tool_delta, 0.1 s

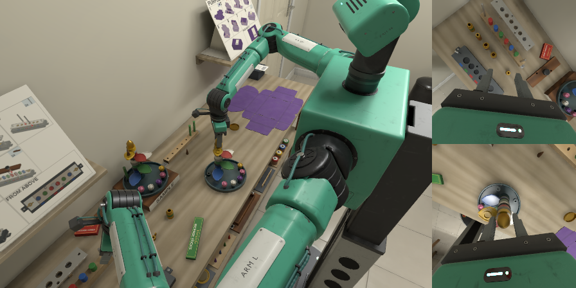R 8 771 863, 0 100 0, -18 0 98, 38. L -307 720 354, -42 90 -8, -19 -1 98, 51. Base. Camera 975, 0 67 74, 100 0 0

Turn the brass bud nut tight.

R500499500500500462500 L500500501 B500500500
